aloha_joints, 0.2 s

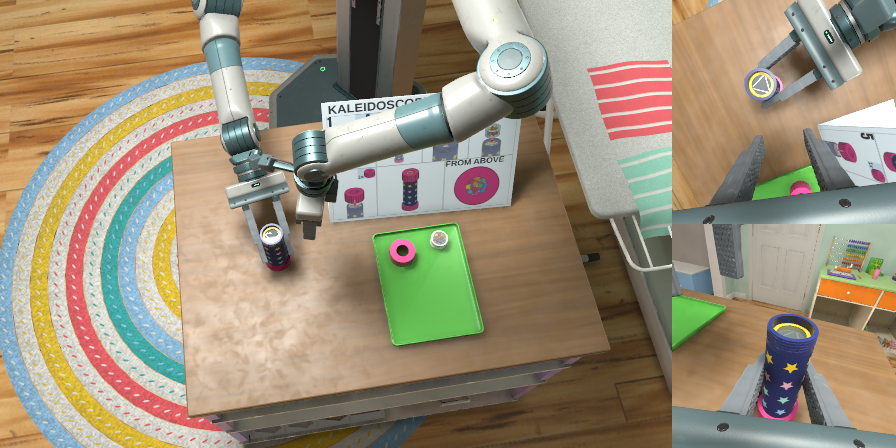R joints 38 -14 -61 54 -141 21 -14, 648 364 75, 44 79 -42, 88 -48 0, 46. L joints 99 60 -120 103 -91 64 -11, 573 402 183, 5 -4 -100, -80 -60 -1, 54. Torso joints 815. Base. Camera 929 808 1395, -29 -28 -92, -67 74 -1
[1.721, 1.050, -2.089, 1.805, -1.589, 1.114, -0.193, 0.42, 0.663, -0.241, -1.061, 0.944, -2.456, 0.373, -0.247, 0.36, 0.815, 0.000, 0.000, 0.000]

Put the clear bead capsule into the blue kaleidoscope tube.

[1.746, 1.248, -2.145, 1.963, -1.720, 1.066, 0.296, 0.42, 0.662, -0.241, -1.059, 0.945, -2.459, 0.375, -0.246, 0.28, 0.814, 0.000, 0.000, 0.000]
